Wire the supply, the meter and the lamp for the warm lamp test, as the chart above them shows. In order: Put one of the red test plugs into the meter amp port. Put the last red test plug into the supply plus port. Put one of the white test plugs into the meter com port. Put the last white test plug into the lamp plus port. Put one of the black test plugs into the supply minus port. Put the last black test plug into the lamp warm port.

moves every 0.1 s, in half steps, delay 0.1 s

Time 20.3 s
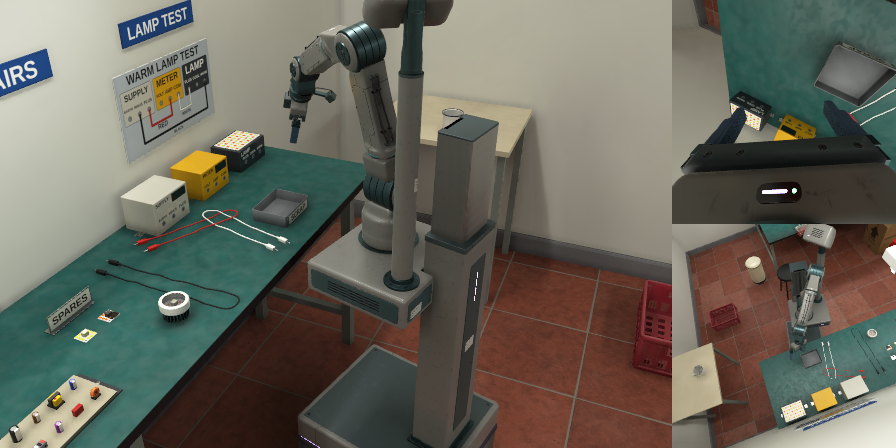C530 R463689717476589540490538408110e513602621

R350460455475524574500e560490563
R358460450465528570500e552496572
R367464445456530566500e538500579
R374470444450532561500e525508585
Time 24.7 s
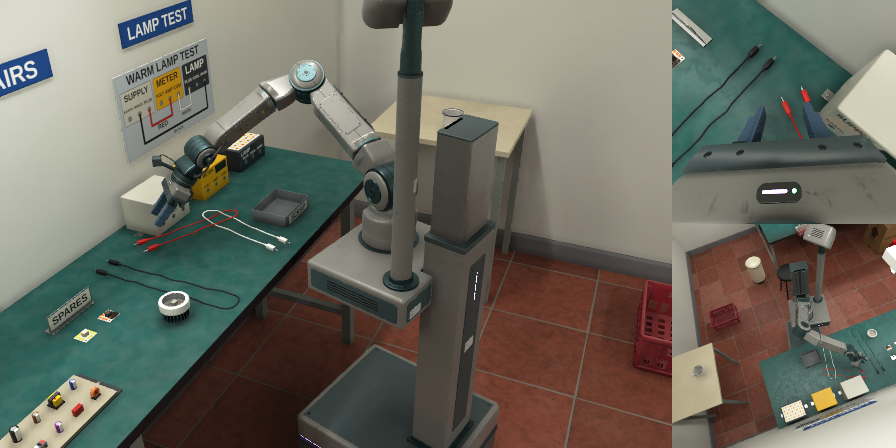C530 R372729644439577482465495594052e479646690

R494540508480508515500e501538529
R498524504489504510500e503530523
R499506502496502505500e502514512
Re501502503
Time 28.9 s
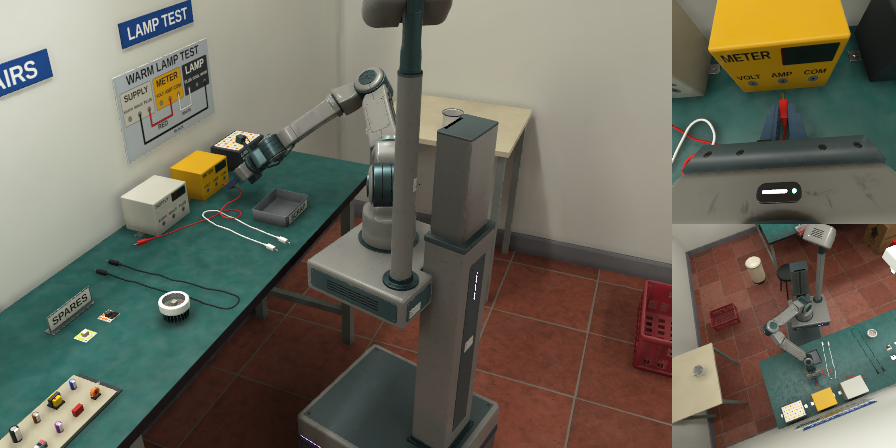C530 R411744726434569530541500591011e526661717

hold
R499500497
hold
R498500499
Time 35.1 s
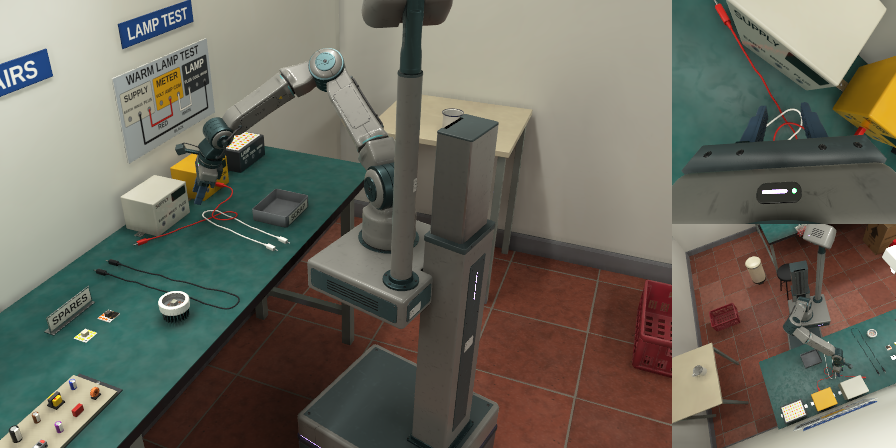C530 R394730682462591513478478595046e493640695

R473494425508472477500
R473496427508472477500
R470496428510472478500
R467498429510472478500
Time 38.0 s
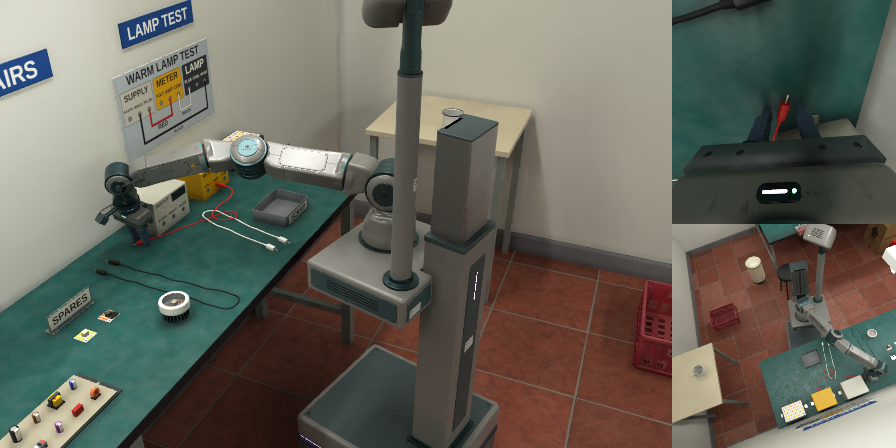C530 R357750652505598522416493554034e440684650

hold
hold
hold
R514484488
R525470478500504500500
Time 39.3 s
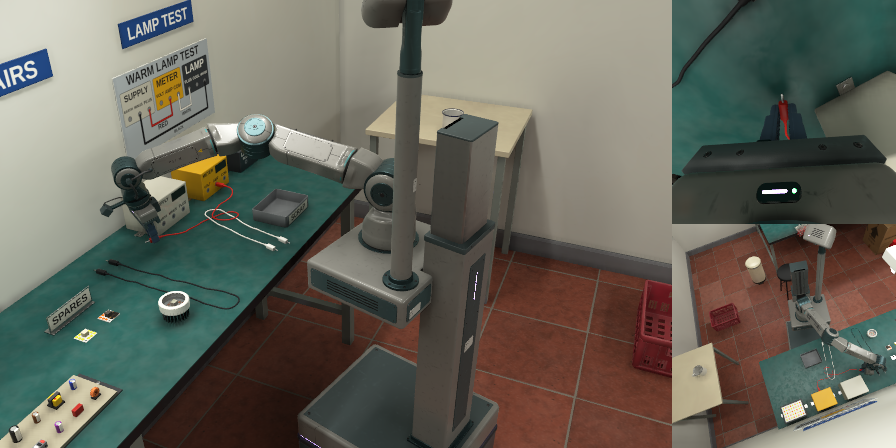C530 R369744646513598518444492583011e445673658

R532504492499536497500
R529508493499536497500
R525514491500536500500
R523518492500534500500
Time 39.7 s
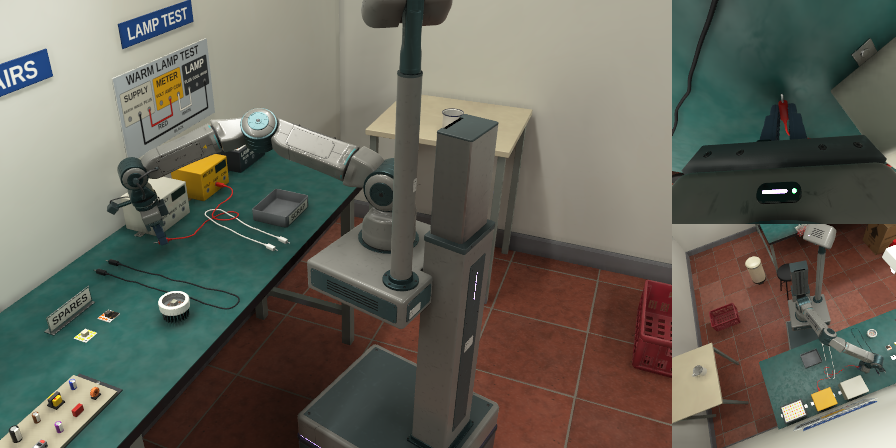C530 R376745644518597514467493594011e447670662

R518524493500528500500
R513526495500522500515
R506516496500512500500
R503506499
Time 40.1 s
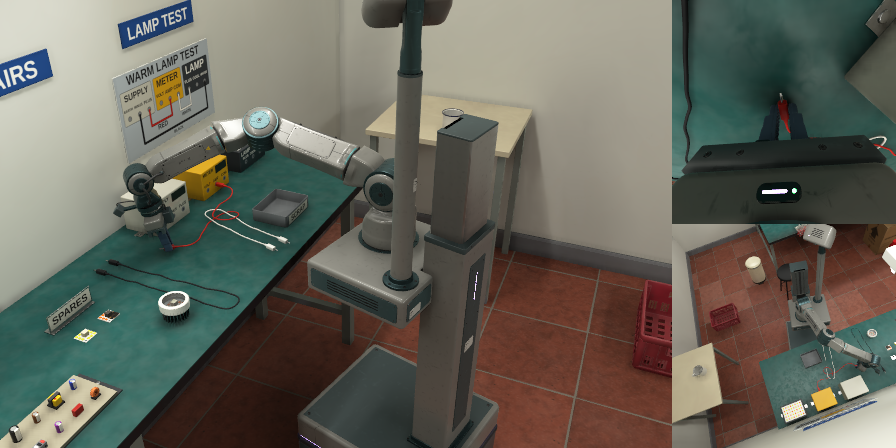C530 R379750643519598510486493599025e448670664

hold
R500498500
R500486500498500506500
R498474499496500514520
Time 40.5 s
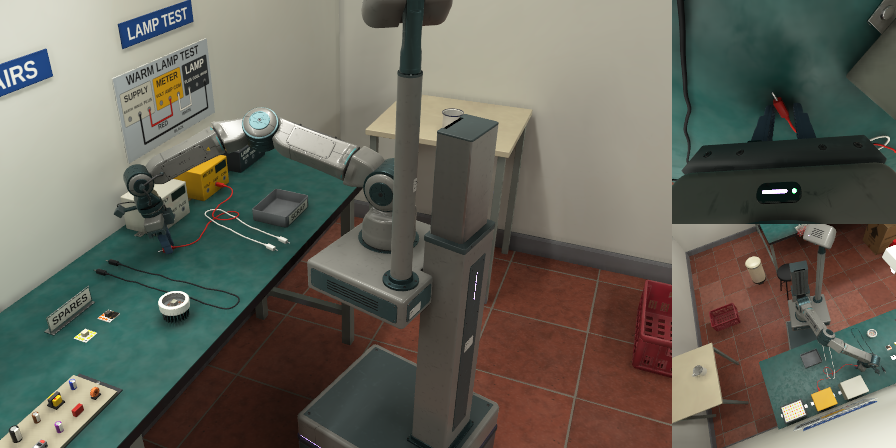C530 R379750643519598510486493599026e448670664

R499472502494500524500e534462543
R498480499492500534500e542458553
R500488500492500538500e550454556
R503488499492498538500
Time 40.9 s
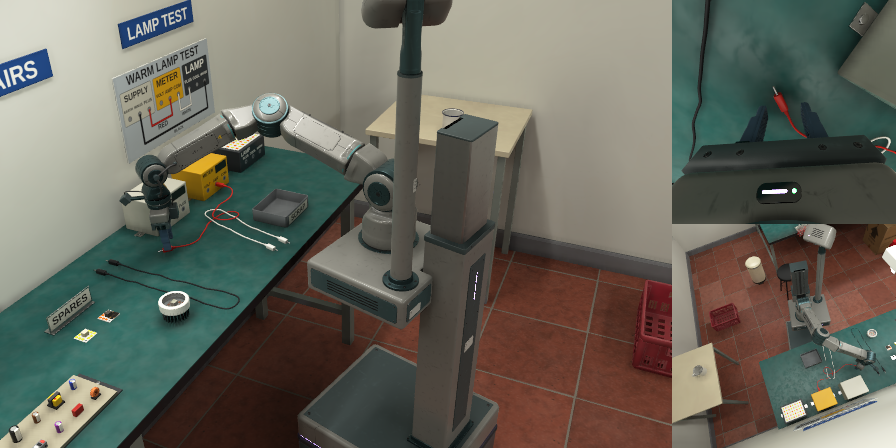C530 R379746643500600506487494599046e454663672

R504490500492498538500
R504492502490498539500
R506492502490498539500
R506492502490500537500
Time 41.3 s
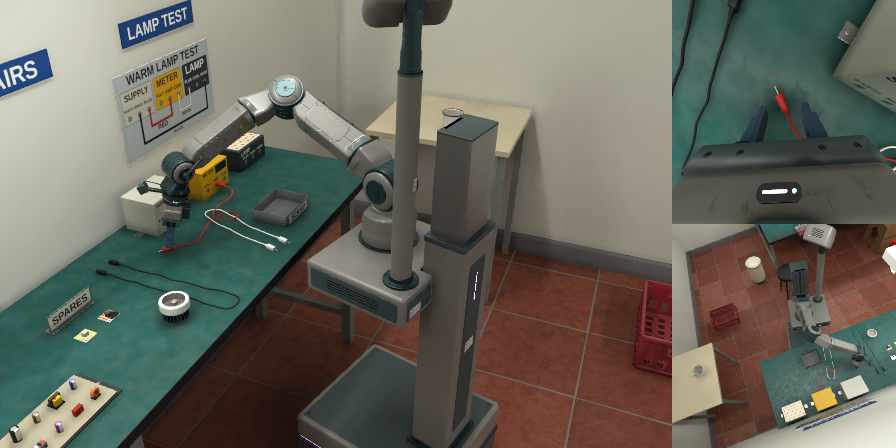C530 R379744643472596500487496599046e465654681

R506492501492500538500
R506492501492498538500e538466512
R508492501490498537500e535480520
R508492501491498535500e532504536
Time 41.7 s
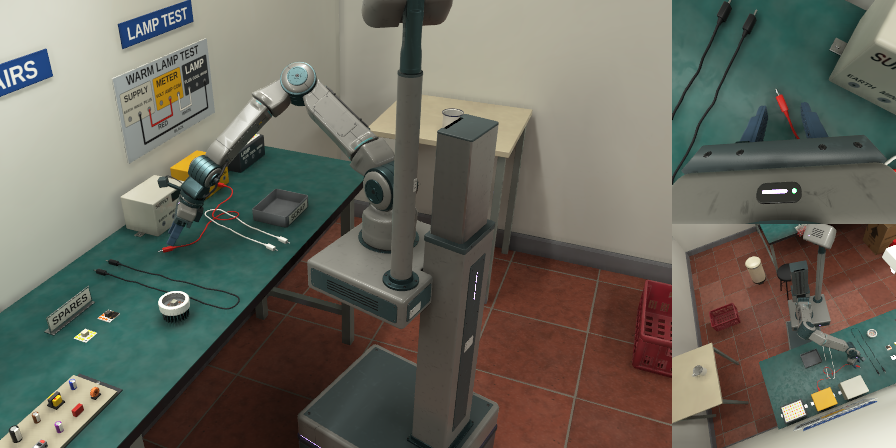C530 R381742643447585495487498599046e474646685

R504494500494500524500e520514530
hold
R498498499499500502500
hold
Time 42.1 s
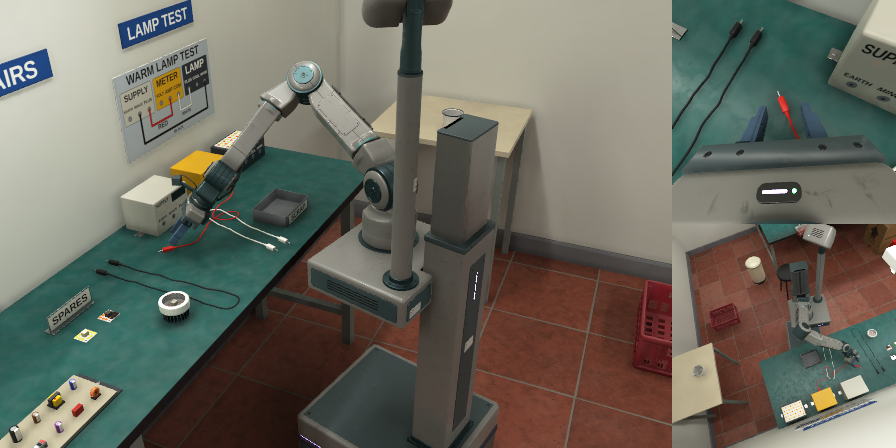C530 R382742643436577492487500599046e478647690

R497502501500498500485
R484516497500494500500
R471530492500490500500
R475538493500490500500
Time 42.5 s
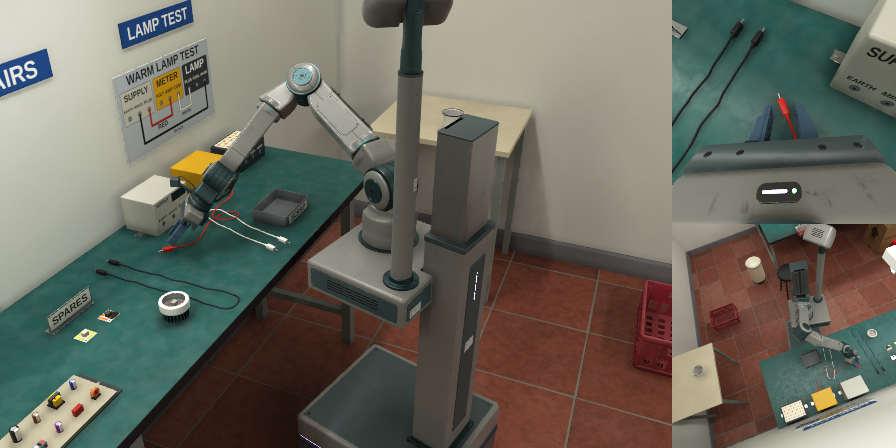C530 R381743643436576490485500599031e477648690

R486536496500492500500
R496526500
R500516500
R500506500
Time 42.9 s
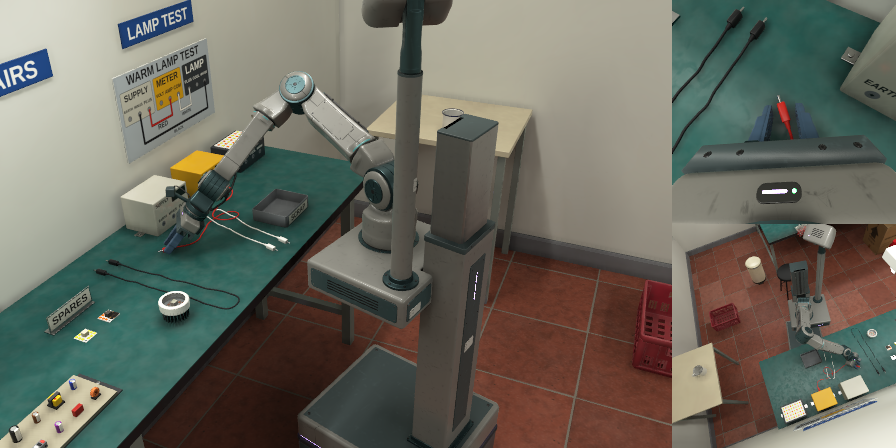C530 R377750642437577487479500598031e473654690

hold
hold
R500504500501500498469
hold
R501504498498500499500
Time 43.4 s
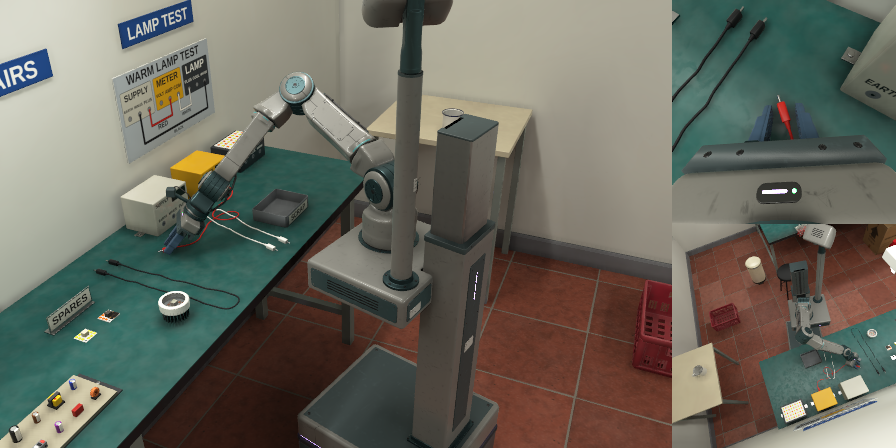C530 R377750642437576487479500598031e472654690

hold
R500504496
hold
hold
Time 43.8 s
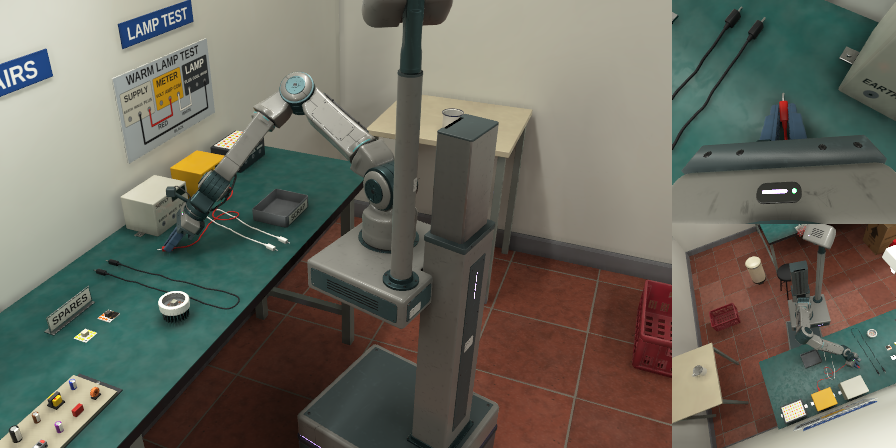C530 R377750643437576487479500598011e473655691

hold
R503472508500506500500
R506442522500516500500
R512420542500524500500
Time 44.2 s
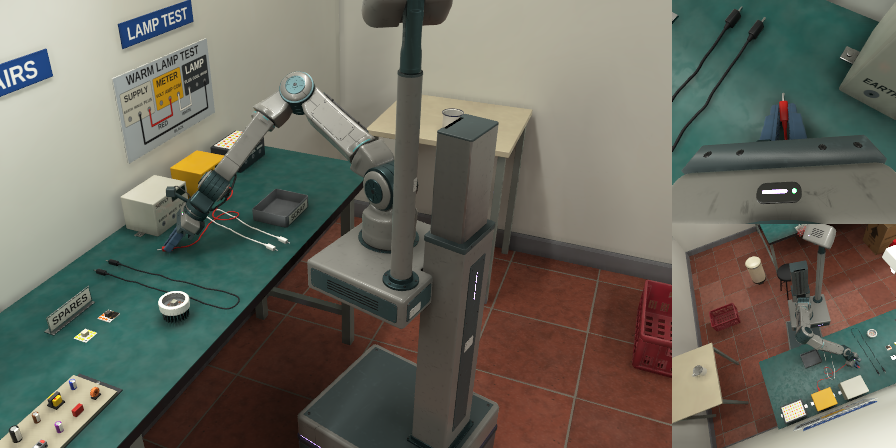C530 R377749643437577488481500598011e473653690

R519424558498530499500e549436493
R524444576500532500500e551452502
R531470590501532498500e549470512
R531496596500530500500
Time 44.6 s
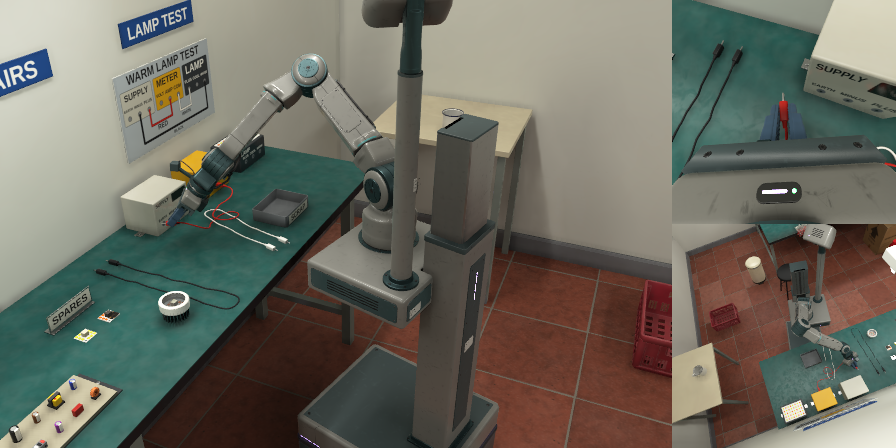C530 R381734654435576500501500600011e483640689

R528516597500532500500
R522538595500532500500
R517548586500532500500
R513548571502532501500
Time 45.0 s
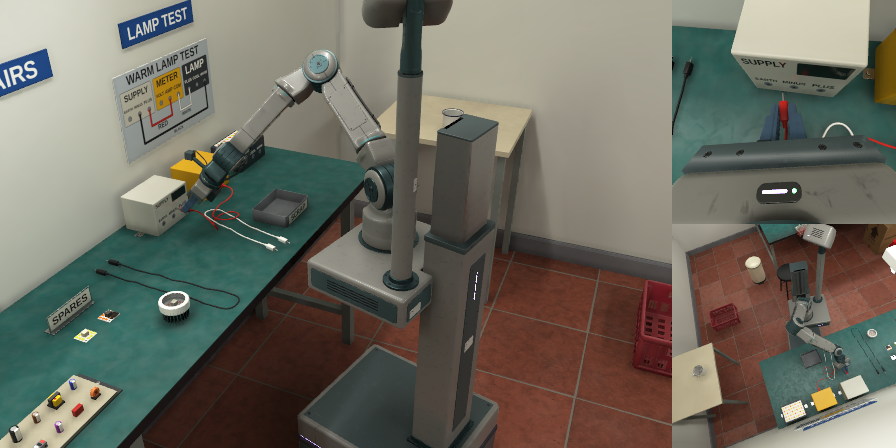C530 R387736674437576515523500597011e489641694

R508538551502530501500
R503522528500518500500
hold
hold
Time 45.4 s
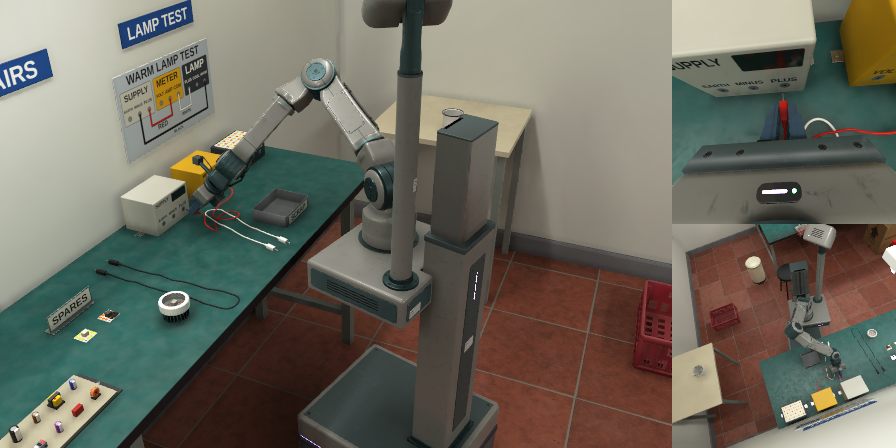C530 R389744685441576527541500591011e488647698

hold
hold
hold
R497500501
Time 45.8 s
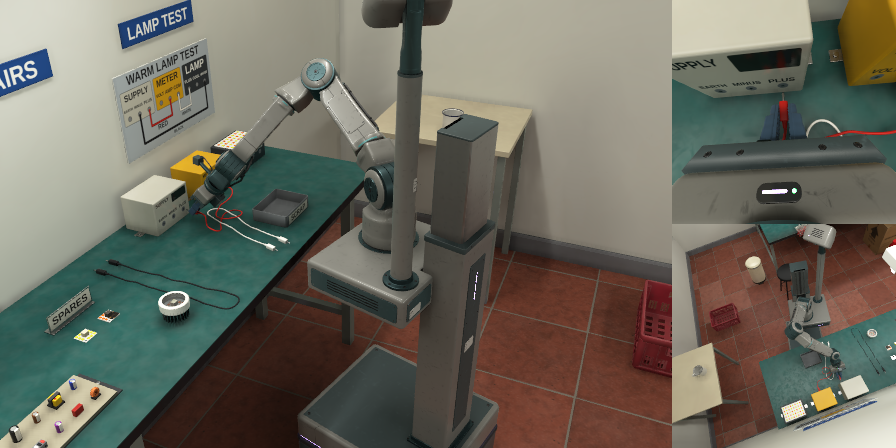C530 R389744686441576527542500591011e488647698

R494500504
R491498505
R489498504
R489500504501500498500
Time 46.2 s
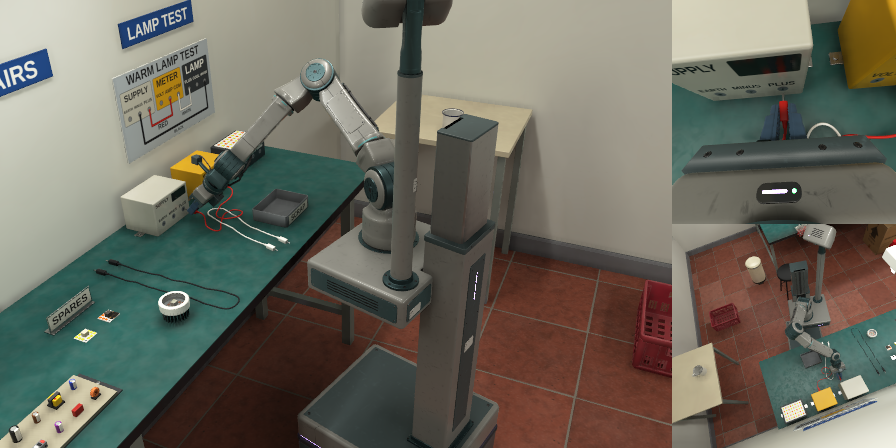C530 R387744687441576527542500591011e488647698

R489500506
R489498506
R489500504e496510505
R487500505
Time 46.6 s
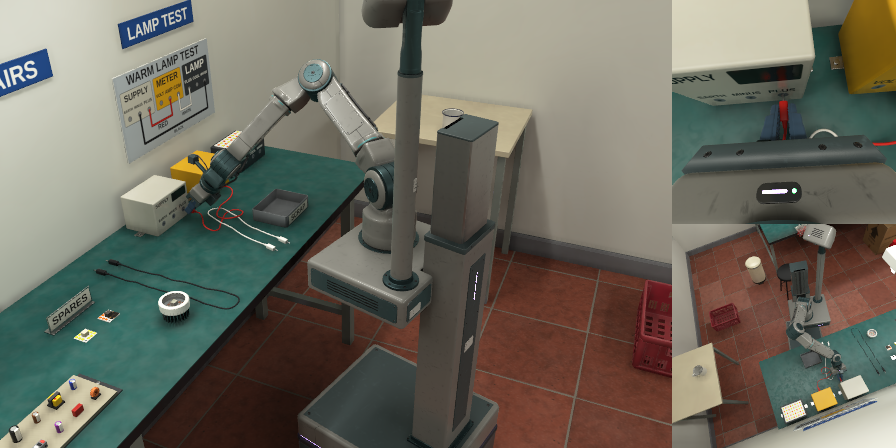C530 R385744688442577527542500591011e486648697

R486500507
R487500505
R484500506
R481500509501500503500
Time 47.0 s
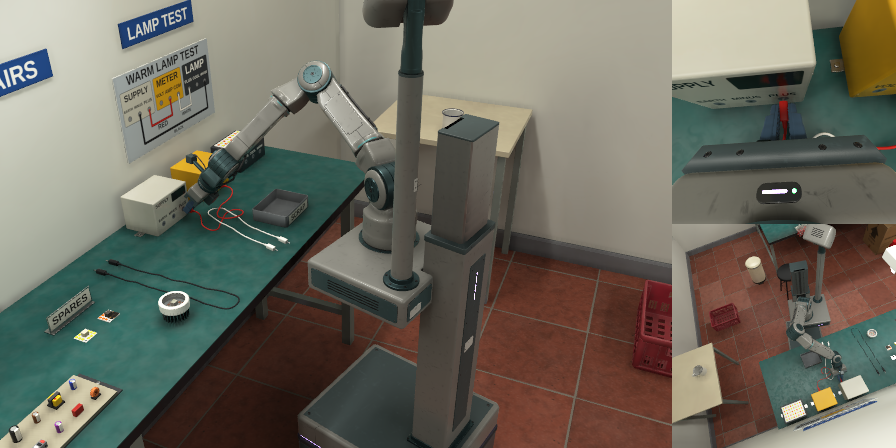C530 R384744688443577527542500591011e485649697

R478500510
R481500509
R476498511
R473498512
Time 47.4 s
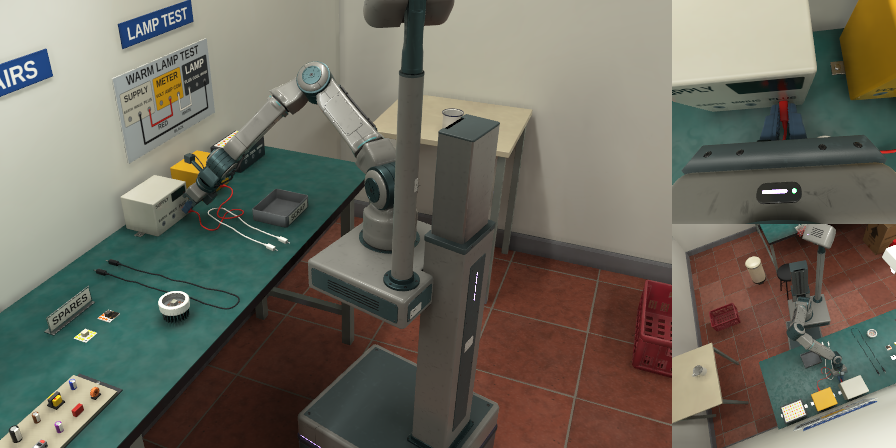C530 R383744689443578527542500591011e484649697

R497502501501500503500
R498500499
hold
hold
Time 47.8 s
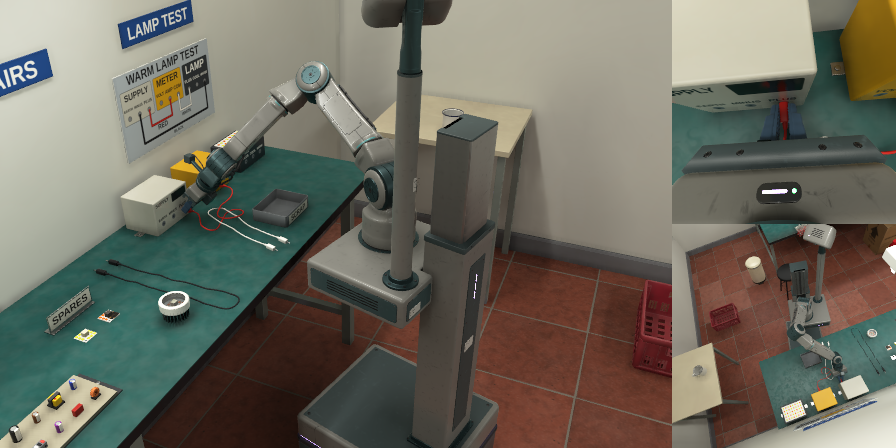C530 R383744689443577527542499591011e484649697

hold
hold
R498498499501500503500
R501498498
hold
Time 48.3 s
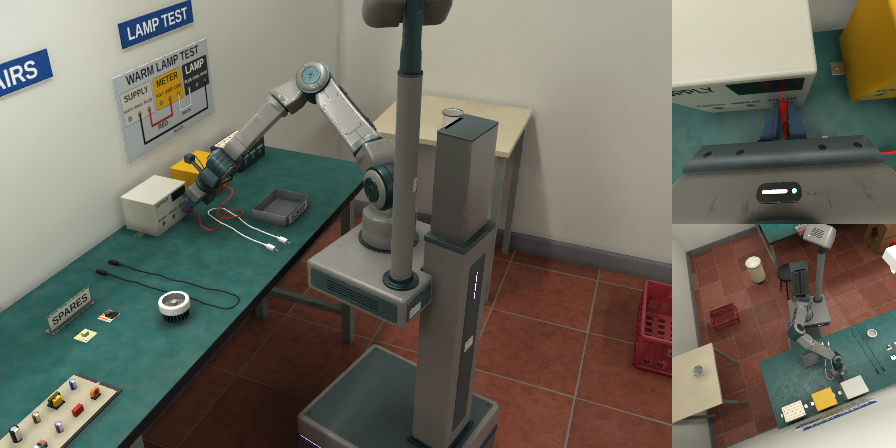C530 R383744689442577528542499591011e484649697

hold
R501498498499498502515
hold
hold
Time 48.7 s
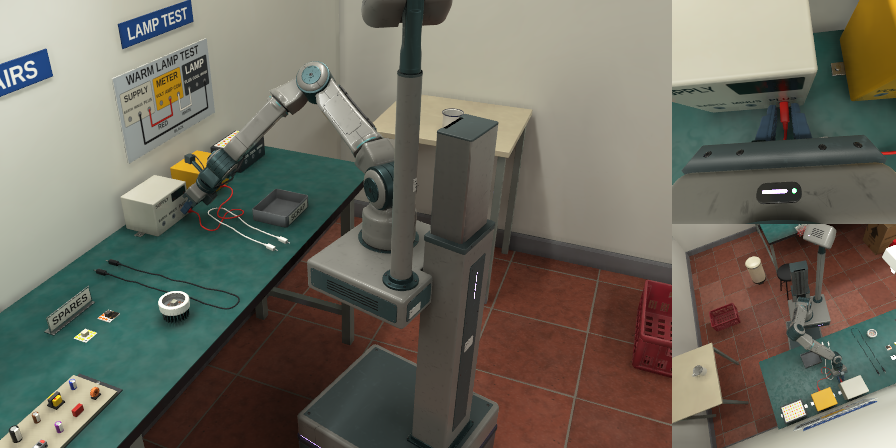C530 R383744688442577527542500591026e485649697

hold
R508492497500498500500
R519476491500492500500
R526468485500482500500
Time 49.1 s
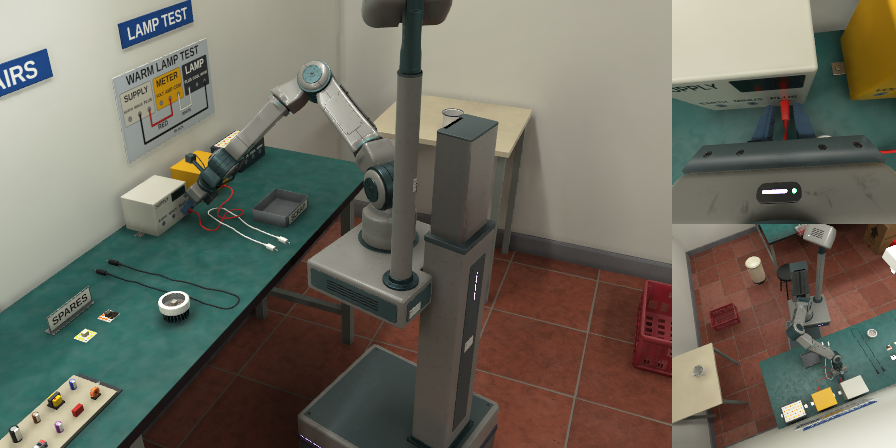C530 R384743688441577526541500591026e485649697

R527472483500472500500
R524480484500464500530
R525482482500460500500
R528484481501460498500
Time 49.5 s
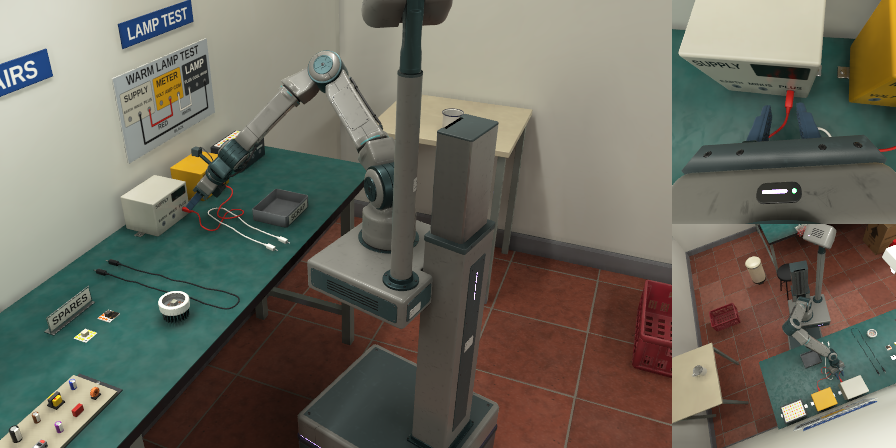C530 R389738684437577513520500598050e493642697

R528486481499462497500e521460476
R528490481498464499500e518466477
R526492485500466500500e527494507
R525492487502466501500
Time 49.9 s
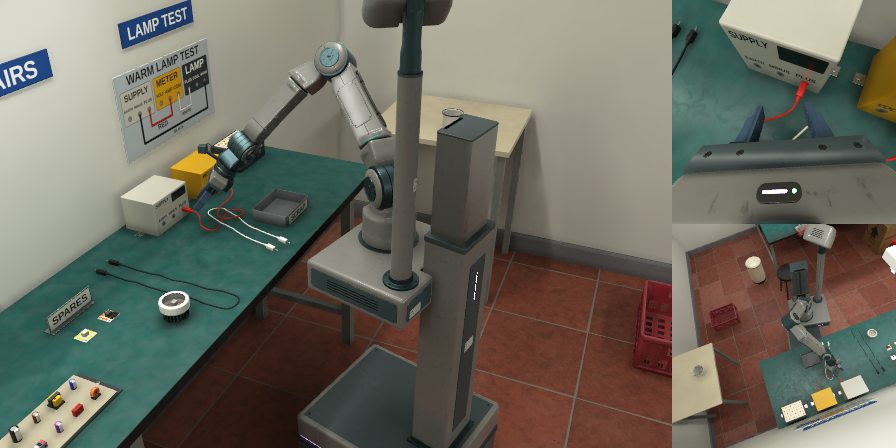C530 R395735681437577496493500600056e498634693

R529494484500464500500
R531496483500462500500
R532496481500460500500
R533496479500460500500
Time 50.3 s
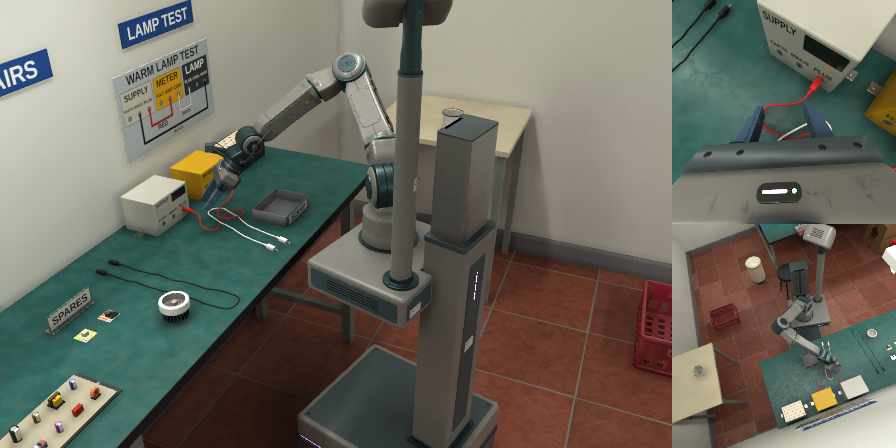C530 R401734677440578480468500595056e510646707

R534496482500460500500
R534496482503460499500
R533498484501460498500
R533498484500462500500
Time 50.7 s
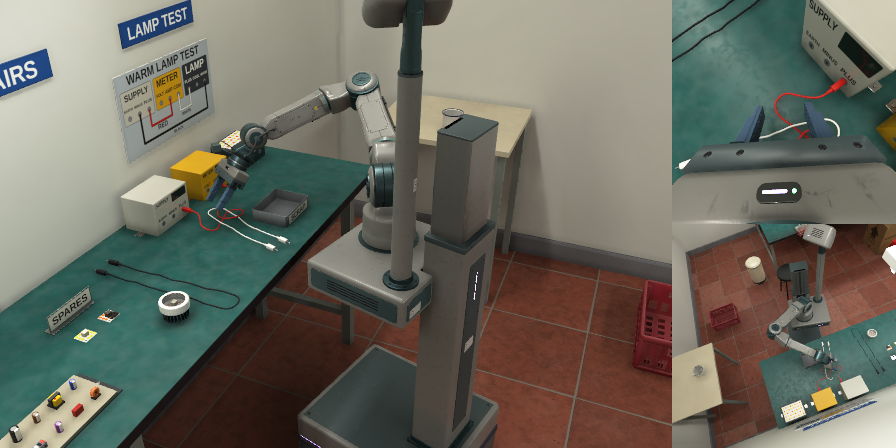C530 R407733673448578466445500584056e519663717

R536500483500462500500
R536500483503462499500
R536500483501460498500
R535498485500460500500
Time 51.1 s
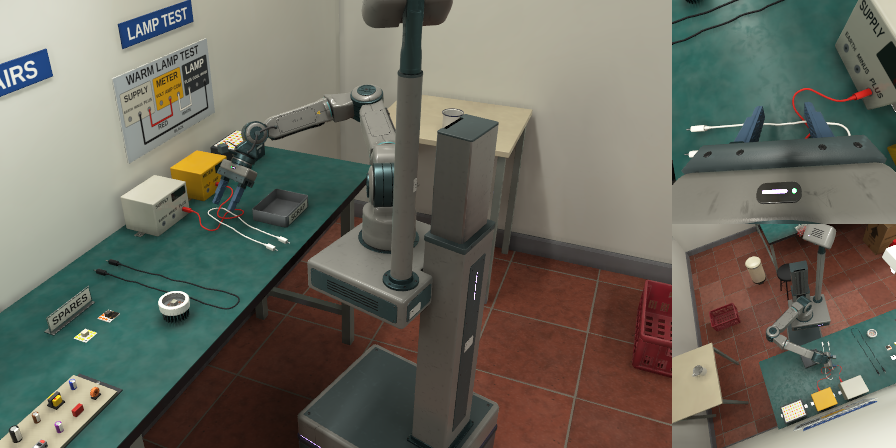C530 R416733669461579452422500563056e522674721

R537498485500462500500
R535498485502462501500
R535500485503462499500
R537500485501462498500
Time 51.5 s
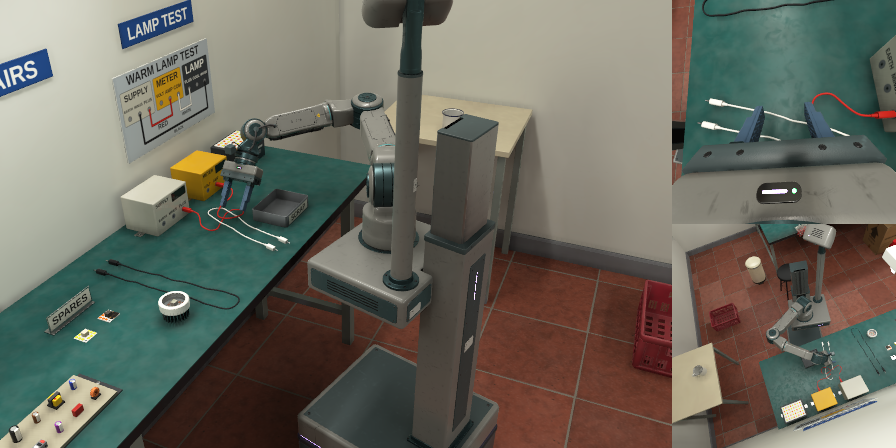C530 R423733666476579444408500538056e522681722

R537502485501462498500
R537502485500462500500
R537500485502462501500
R538500488503460499500
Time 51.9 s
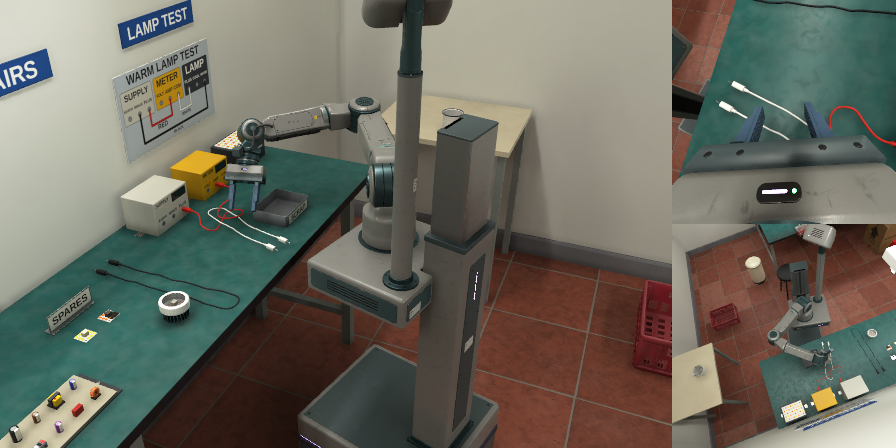C530 R431733663493579439401500512056e519684722

R538502488501460498500
R536502487500462500500
R536502487500462500500
R535502489502462501500
